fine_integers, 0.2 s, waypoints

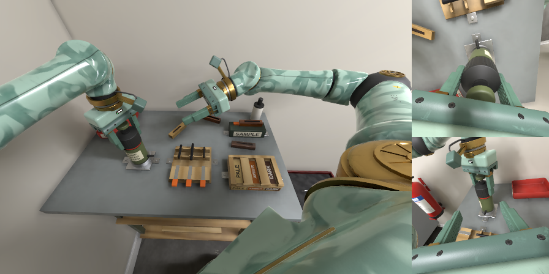R 479 -206 181, 29 91 -31, 95 -30 -1, 73. L 543 -46 119, 1 0 -100, -44 90 -1, 59. Base. Head -37 47. Camera 161 -48 448, 55 -41 -73, -60 -80 0
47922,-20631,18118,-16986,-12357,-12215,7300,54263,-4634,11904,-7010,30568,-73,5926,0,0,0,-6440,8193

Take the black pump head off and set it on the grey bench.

47977,-20682,18105,-16968,-12468,-12163,7300,54128,-4748,11849,-14128,28130,-28,4920,-27,-73,-6,-6436,8192
